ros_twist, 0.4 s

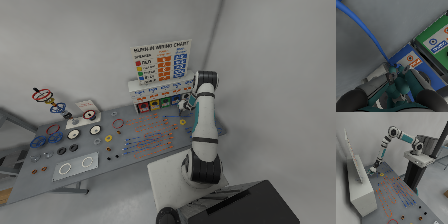R 687 -201 40, 70 7 -71, 71 -11 69, 36, tips 0 33 66, -12 14 90, 9 29 148, -8 13 144, 17 5 83. Base. Camera 13 160 919, 57 -20 -80, -33 -94 0

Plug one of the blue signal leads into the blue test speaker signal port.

twist: {linear: {x: 0.000, y: 0.000, z: 0.000}, angular: {x: 0.00, y: 0.00, z: 0.00}}
gripper: {position: 0.040}
thumb: {thumb_x: 0.000, thumb_y: 0.000, thumb_z: 0.000}
index: {index_x: 0.000, index_y: 0.000, index_z: 0.000}
middle: {middle_x: -0.001, middle_y: 0.003, middle_z: -0.005}
ring: {ring_x: -0.022, ring_y: 0.012, ring_z: 0.014}
little: {little_x: 0.000, little_y: 0.000, little_z: 0.000}
cmd_vel: {linear: {x: 0.000, y: 0.000}, angular: {z: 0.000}}
